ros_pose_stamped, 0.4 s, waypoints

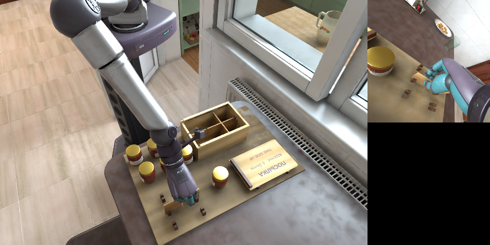R 561 -250 71, 0 0 -100, 93 -36 0, 0, tips 15 39 124, 24 53 126, 6 53 125, -10 38 59, -21 38 54. Base. Camera 792 -482 817, -46 46 -76, 74 68 -4
pose: {position: {x: 0.5606, y: -0.2495, z: 0.0710}, orientation: {x: 0.825, y: 0.565, z: -0.001, w: 0.001}}
gripper: {position: 0.0000}
thumb: {thumb_x: 0.0151, thumb_y: 0.0390, thumb_z: 0.1238}
index: {index_x: 0.0242, index_y: 0.0531, index_z: 0.1257}
middle: {middle_x: 0.0064, middle_y: 0.0532, middle_z: 0.1245}
ring: {ring_x: -0.0097, ring_y: 0.0381, ring_z: 0.0589}
little: {little_x: -0.0209, little_y: 0.0379, little_z: 0.0539}
base: {forward: 0.0000, left: 0.0000, turn_left: 0.000}

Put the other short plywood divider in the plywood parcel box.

pose: {position: {x: 0.5605, y: -0.2500, z: 0.1085}, orientation: {x: 0.825, y: 0.565, z: -0.002, w: 0.001}}
thumb: {thumb_x: 0.0168, thumb_y: 0.0541, thumb_z: 0.1181}
index: {index_x: 0.0220, index_y: 0.0447, index_z: 0.1226}
middle: {middle_x: 0.0061, middle_y: 0.0465, middle_z: 0.1214}
ring: {ring_x: -0.0099, ring_y: 0.0380, ring_z: 0.0585}
little: {little_x: -0.0204, little_y: 0.0379, little_z: 0.0541}
